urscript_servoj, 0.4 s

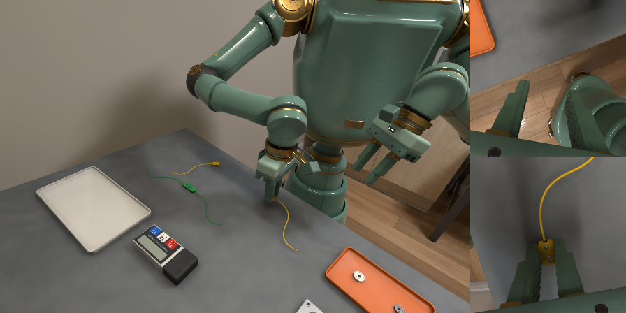R joints 41 49 -53 113 94 -116 33, 399 -251 48, 0 0 -100, 83 -55 1, 15. L joints 50 10 -58 108 89 -118 40, 397 -54 141, 9 -37 -92, -96 -26 1, 38. Torso joints 365. Camera 861 -330 459, -83 -4 -56, -8 99 6
servoj([0.7082, 0.8473, -0.9256, 1.9684, 1.6433, -2.0189, 0.5798]) # right
rq_move(220) # right
servoj([0.8781, 0.1676, -1.0125, 1.8886, 1.5533, -2.0673, 0.6964]) # left
rq_move(167) # left
set_torso([0.365])

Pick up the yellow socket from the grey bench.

servoj([0.7143, 0.7715, -0.9594, 1.9338, 1.5938, -2.0248, 0.3376]) # right
rq_move(254) # right
